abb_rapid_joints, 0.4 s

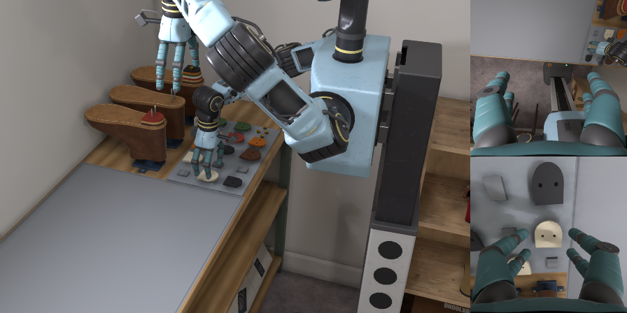R joints 50 43 -73 104 -120 86 155, 430 -161 44, 1 0 -100, 13 99 0, 58, tips 19 -37 131, 19 37 131, -19 38 131, -19 -38 131. L joints 149 33 -116 94 -42 99 -37, 403 139 484, 0 0 -100, 0 -100 0, 112, tips 19 66 131, 19 -66 131, -19 -66 131, -19 66 131. Torso joints 713. Base. Camera -43 1357 1088, 21 -82 -54, -97 -26 2
T_ROB_R: MoveAbsJ [50.2,42.9,-72.8,103.8,-120.5,85.6,154.9], vmax, fine, tool0;
T_ROB_R: g_MoveTo 58.4;
T_ROB_R: Set_thumb [18.6,-37.2,130.5];
T_ROB_R: Set_index [18.6,37.4,131.0];
T_ROB_R: Set_middle [-18.6,37.9,131.1];
T_ROB_R: Set_ring [-18.6,-38.0,130.9];
T_ROB_L: MoveAbsJ [149.4,33.0,-116.1,93.5,-42.2,98.8,-37.3], vmax, fine, tool0;
T_ROB_L: g_MoveTo 111.7;
T_ROB_L: Set_thumb [18.6,66.1,131.0];
T_ROB_L: Set_index [18.6,-66.1,131.0];
T_ROB_L: Set_middle [-18.6,-66.1,131.0];
T_ROB_L: Set_ring [-18.6,66.1,131.0];
Set_torso [713.1];
Set_base [0.0,0.0,0.0];

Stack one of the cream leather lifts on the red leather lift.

T_ROB_R: MoveAbsJ [48.3,41.6,-74.0,100.5,-122.6,82.4,153.8], vmax, fine, tool0;
T_ROB_R: g_MoveTo 59.0;
T_ROB_R: Set_thumb [18.7,-37.4,130.5];
T_ROB_R: Set_index [18.6,38.5,131.0];
T_ROB_R: Set_middle [-18.6,37.5,131.1];
T_ROB_R: Set_ring [-18.6,-37.7,130.9];
Set_base [0.0,0.2,0.0];
